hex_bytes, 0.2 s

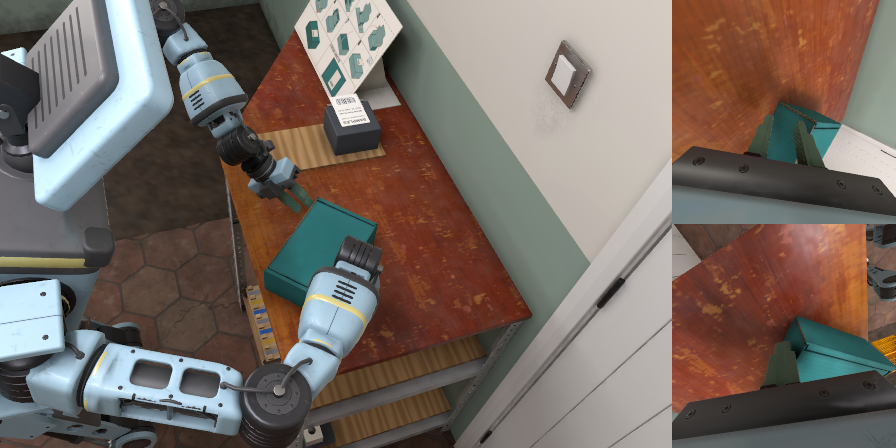R 91 1054 616, -5 98 21, -99 -3 -12, 0. L 2 1068 868, 68 72 -16, 70 -70 -16, 30. Base. Camera 1120, 6 79 61, 100 -8 0

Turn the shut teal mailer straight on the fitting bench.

80380E7FA800800800FFF80381080D8047EB820BA2800800800
